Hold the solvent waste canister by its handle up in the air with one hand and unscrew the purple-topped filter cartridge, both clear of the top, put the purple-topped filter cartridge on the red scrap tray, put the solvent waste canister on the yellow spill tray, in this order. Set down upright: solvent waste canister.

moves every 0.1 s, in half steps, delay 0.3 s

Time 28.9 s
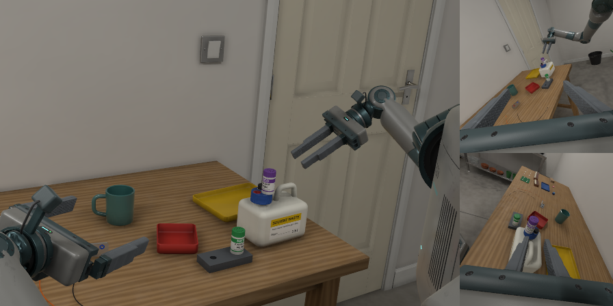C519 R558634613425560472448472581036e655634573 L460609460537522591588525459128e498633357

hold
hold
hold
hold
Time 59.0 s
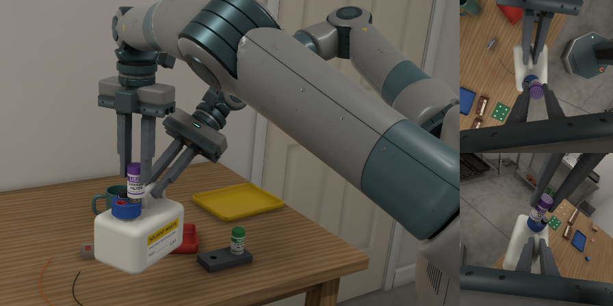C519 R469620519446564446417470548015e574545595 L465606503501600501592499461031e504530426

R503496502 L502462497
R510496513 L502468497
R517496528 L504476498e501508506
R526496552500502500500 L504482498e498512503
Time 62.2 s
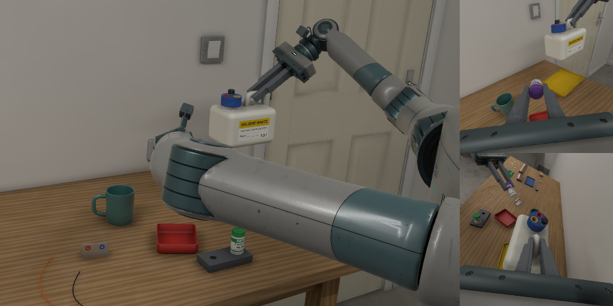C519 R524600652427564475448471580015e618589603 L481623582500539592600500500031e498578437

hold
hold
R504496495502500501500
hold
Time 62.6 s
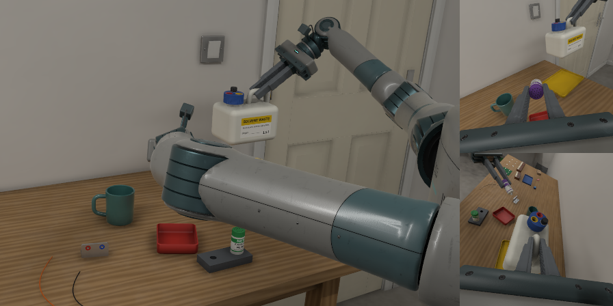C519 R525599654427564476448472581015e618587603 L481623582500539592600500500031e498578437

hold
hold
L504496495
hold
hold
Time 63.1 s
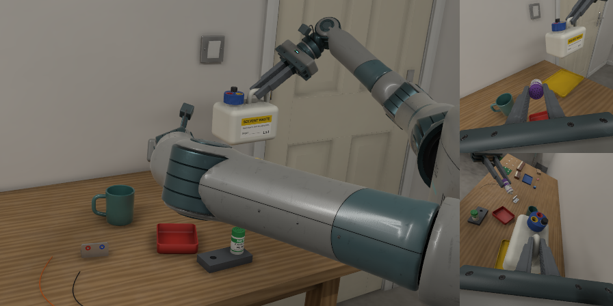C519 R525599654427564477449471581015e618588603 L481623582500539592600500500031e498578437

hold
R501498496 L502498497
R501508496e499502502 L502508497e505522506
R502522497e499516502 L502522497e505536506
R502538497e497534500 L504538498e505554506
R502550497e497546500 L504552498e505566506
R502558497e498552499 L504560498e505572506
R504556495e500550500 L504558495e504568505
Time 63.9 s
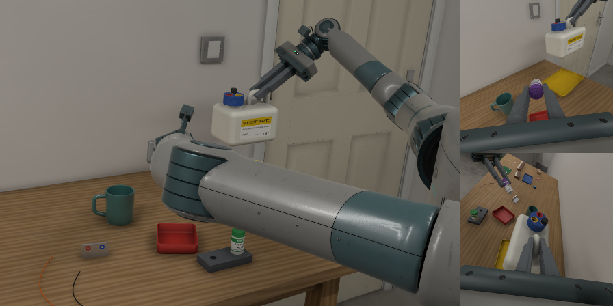C519 R525602654427564477449471581015e618591603 L481625582500539592600500500031e498582437

R504550495e500546500 L504550495e502560507
R502546494e497546500 L504546495e502558507
R502544494e496546502 L502546497e505560506
R502552497e494550501 L502552497e502566507
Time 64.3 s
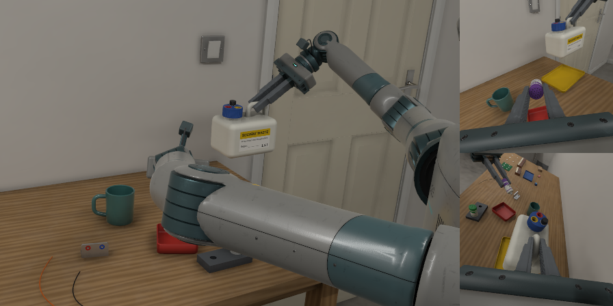C519 R525612654427564477449471581015e619599603 L481636582500539592600500500031e498591437

R502552497e496550502 L502552497e505566506
R502552497e496550502 L502552497e504566505
R502552497e497552500 L502552497e504566505
R504554495e496554502 L502554497e504568505
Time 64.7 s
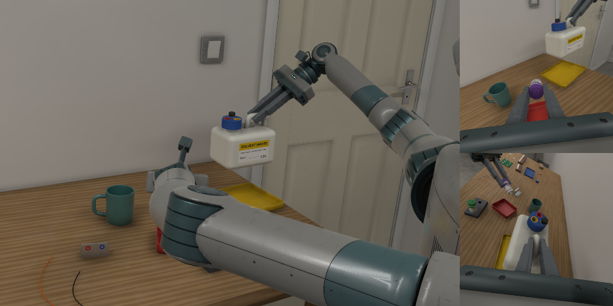C519 R525619654427564477449471581015e619608603 L481643582500539592600500500031e498599437

R502556497e497556500 L502556497e505568506
R502558497e497556500 L502558497e504570505
R502554497e496554502 L504556498e504568505
R502546497e494552501 L504548498e504562505
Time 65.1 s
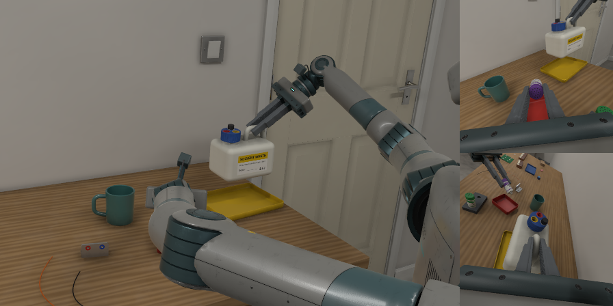C519 R525630654427564477449471581015e619617603 L481653582500539592600500500031e498609437

R504532495e493540502 L505534496e504548505
Le502532507
hold
hold
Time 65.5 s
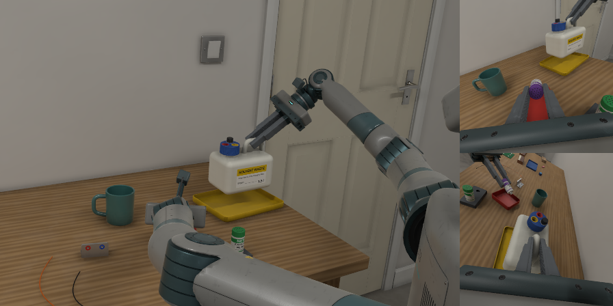C519 R525638654427564477449471581015e618626603 L481661582500539592600500500031e498617437

hold
hold
R502498497 L500508497
L500518497
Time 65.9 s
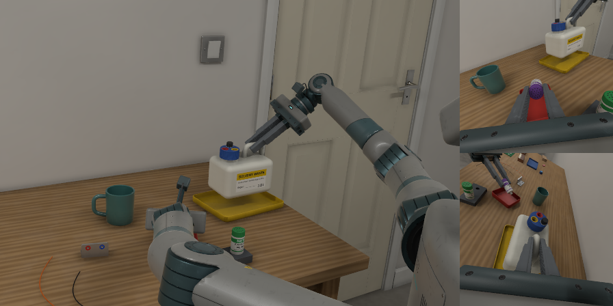C519 R525639653427564477449471581015e618627603 L482663582500539592600500500031e498618437

L498532496
L497544498
L500546497
L500542497500500500508
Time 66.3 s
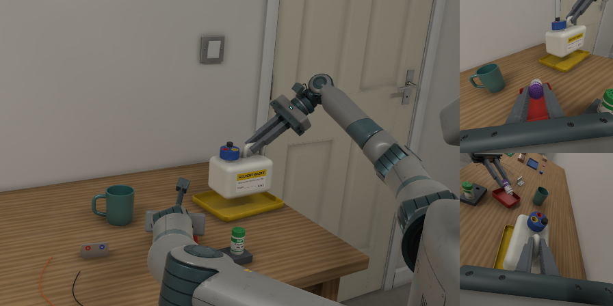C519 R525639654427564477449471581015e618627603 L481665582500539592600500500031e498621437

L501532498
L502524497
L502518497
L502512497500500500513
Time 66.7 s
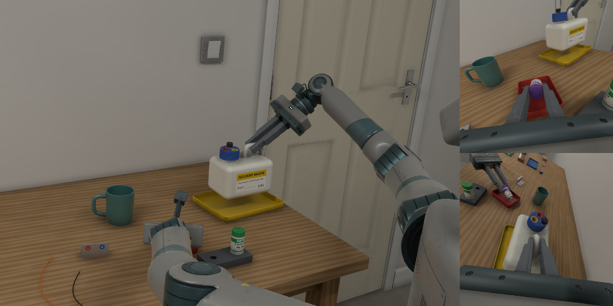C519 R525639654427564477449471581015e618627603 L481672582500539592600500500031e499628438

hold
L502502497
hold
hold
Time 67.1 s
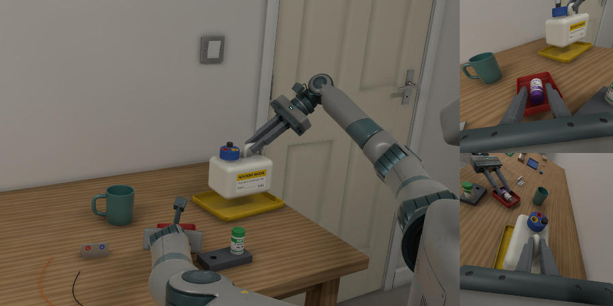C519 R525639654427564477449471581015e618627603 L481675582500539592600500500044e499631438

R501508498499500502500 L501488488
R501520498497502500500 L503478480
R503536500 L501462468e479448474
R503544500 L503450460
R504542498499500502500 L502438444
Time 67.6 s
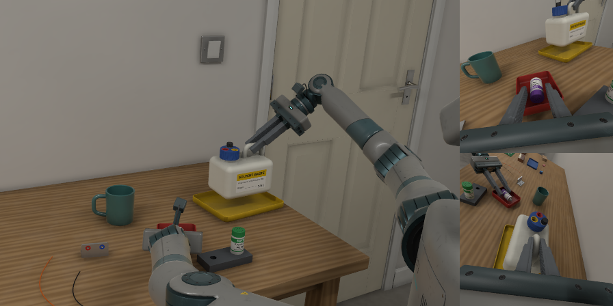C519 R525641654427564476449471581015e618628603 L480674581500539592600500500044e498630437

R502534497 L503434430
R502524497 L501434411497500500500
R501516496 L498436396493502500540
L492444384486502499540
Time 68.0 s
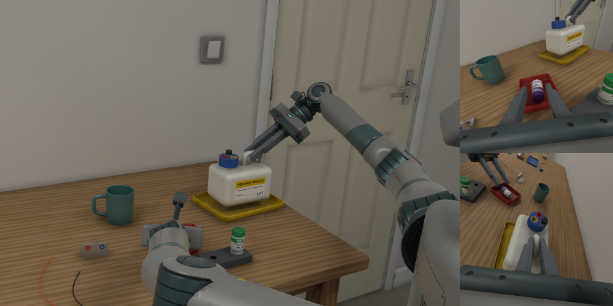C519 R525648654427564476449472581015e619631602 L480666574499539592600500500044e493616430

L488452376478504499540e483398412
R502498497 L484458371473504500540e488404412
L481462368470504500530
L479464370470504500500
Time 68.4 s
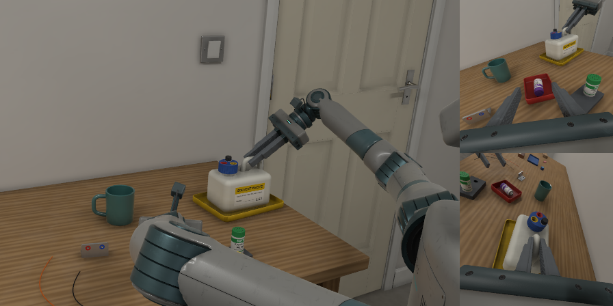C519 R525650654427563476449472581015e620632602 L479658560499543590600500500097e489597417

L479468377470506500500
L484472398476504499500
L489480424482504501500
L493488455
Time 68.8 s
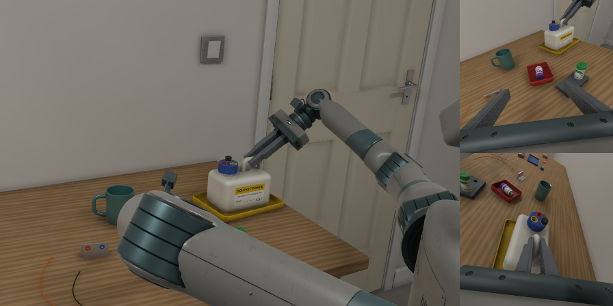C519 R525650654426563476449472581015e620632602 L475652537501557582600500499128e489583403

L500494477494502501500
hold
hold
hold
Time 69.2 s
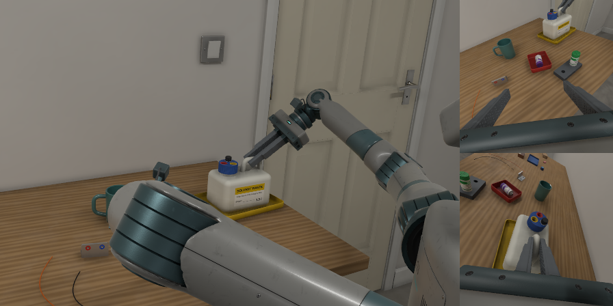C519 R525650654426563476449472581015e620632602 L474650528502564577600501497128e489579397

hold
hold
hold
L500498500
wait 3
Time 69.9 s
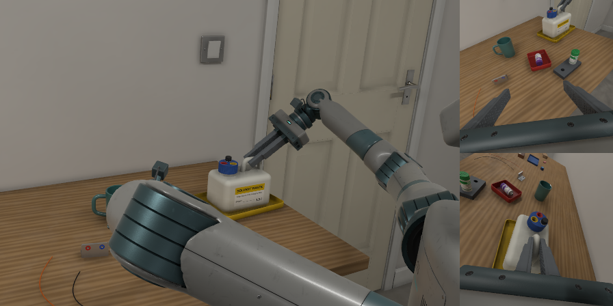C519 R525650654426563476449472581015e620632602 L474650528502564577600500497128e489579396

L503498500
hold
hold
R502498497500500500521
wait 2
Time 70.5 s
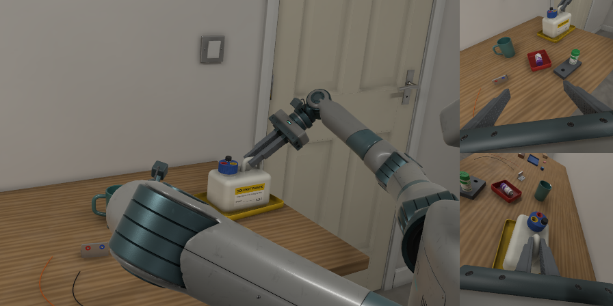C519 R525650654426563476449472581015e620632602 L474650528502564577600500497128e489579397

hold
R505494496
R511488498
R520480503
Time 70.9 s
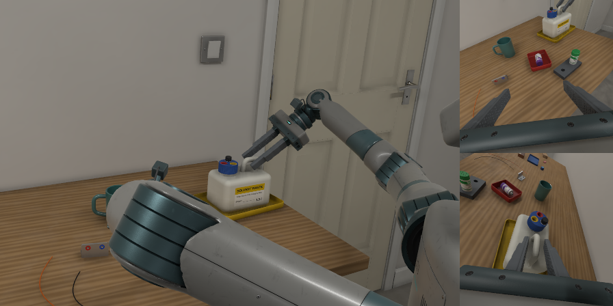C519 R525650654426563476449472581036e620632602 L474650528502564577600500497128e489579397

R532470507
R544458511
R552446514
R556432515
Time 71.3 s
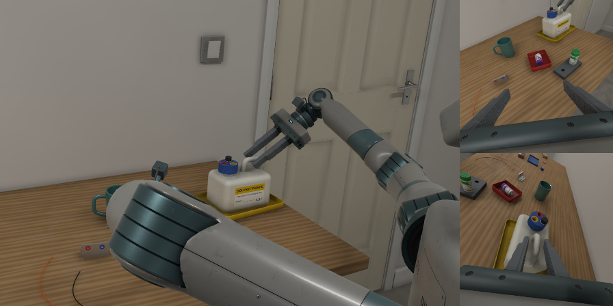C519 R527648655426563476449472581036e620632602 L474650528502564577600500497128e489579397

R559418514
R559410514501500498540
R558404513501500498540
R549412511501500498540
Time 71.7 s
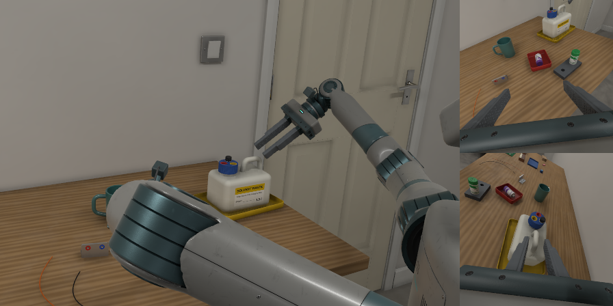C519 R535639657426563476449472581036e619629603 L474650528502564577600500497128e489579397

R540430507500500500540
R526452505500500500540
R514474501500500500540
R508488499500500500520
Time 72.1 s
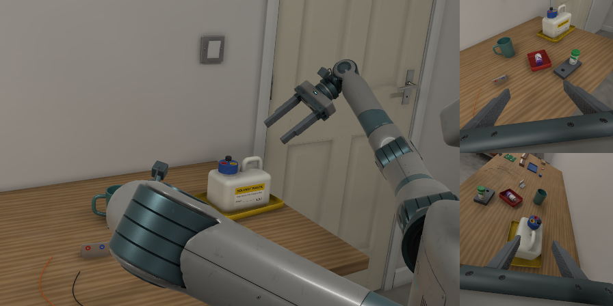C519 R543626660426563476449472581077e617621604 L474650528502564577600500497128e489579397

hold
R502496497
hold
hold
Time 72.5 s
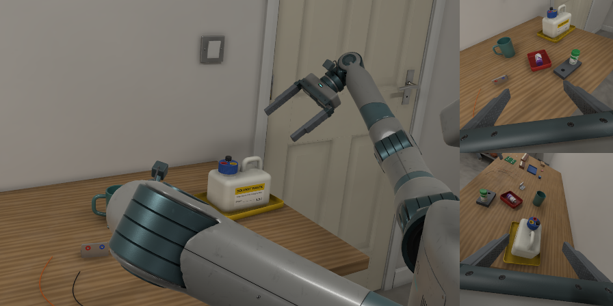C519 R545623661426563476449472582128e616619604 L474650528502564577600500497128e489579397

hold
hold
hold
hold
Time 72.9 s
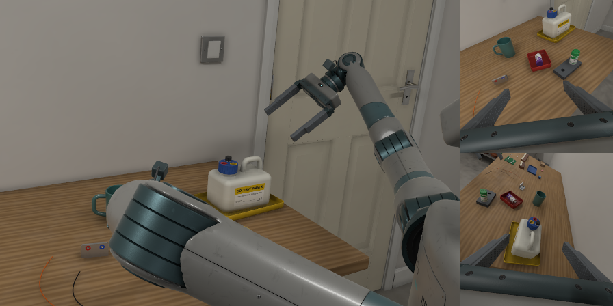C519 R545623661426563476449472582128e616619604 L474650528502564577600500497128e489579397

hold
hold
hold
hold
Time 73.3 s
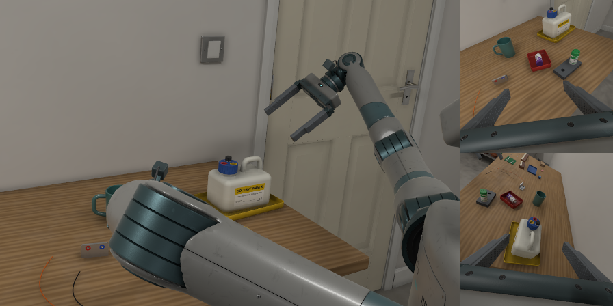C519 R545623661426563476449472582128e616619604 L474650528502564577600500497128e489579397

done
